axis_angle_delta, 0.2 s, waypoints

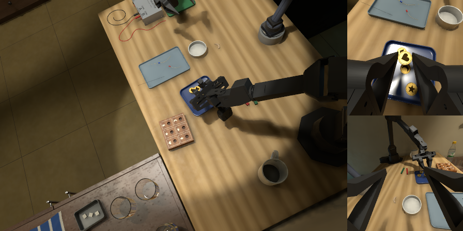R 306 -149 212, -14 98 -10, 99 14 -8, 66. L 393 104 65, 18 -68 -71, -97 -25 -2, 24. Camera 533 509 938, -1 -37 -93, -89 42 -16

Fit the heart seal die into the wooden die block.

right position: 0.0 0.0 0.0; rotation: -0.62 -0.14 -0.77 0.1
left position: 3.3 2.7 0.8; rotation: -0.01 0.01 1.00 3.5; gripper: 1.5
